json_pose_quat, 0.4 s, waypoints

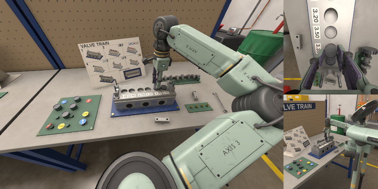R 633 -144 146, 0 0 -100, 100 0 0, 34. Base. Head -7 45. Camera 237 -10 461, 70 -9 -70, -12 -99 0
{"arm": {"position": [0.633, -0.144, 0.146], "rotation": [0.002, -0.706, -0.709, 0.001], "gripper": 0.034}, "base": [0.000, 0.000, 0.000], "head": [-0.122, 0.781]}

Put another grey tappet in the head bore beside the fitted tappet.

{"arm": {"position": [0.632, -0.144, 0.144], "rotation": [0.002, -0.706, -0.708, 0.001], "gripper": 0.031}, "head": [-0.121, 0.781]}
